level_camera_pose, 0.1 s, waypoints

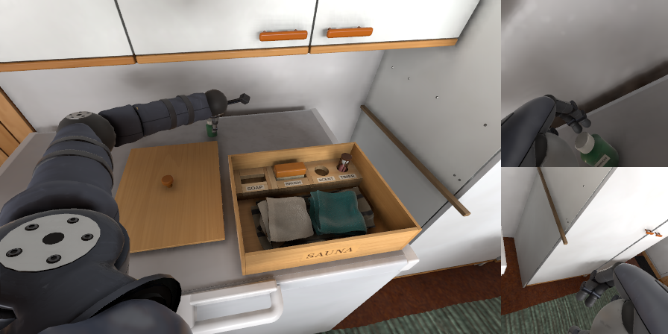R 468 311 48, 0 100 0, 60 0 80, 32, tips 15 23 124, 24 70 125, 6 71 125, -10 40 66, -21 39 60. L -147 485 718, -10 97 24, 38 26 -89, 55, tips 15 -12 125, 24 -81 126, 7 -82 126, -10 -40 66, -21 -39 59. Base. Head 37 45. Camera 544, 0 71 71, 100 0 0
R617578262500600500560500580032t500500500i500500500m500500500r500500500l500500500 L463621430490597524538526411055t500500500i500500500m500500500r500500500l500500500 B500500500 E500500

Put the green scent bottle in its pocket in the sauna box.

R617578262500600500560499580034 L463621430490597523539525412052t500498500i500502500m500503500 E498500
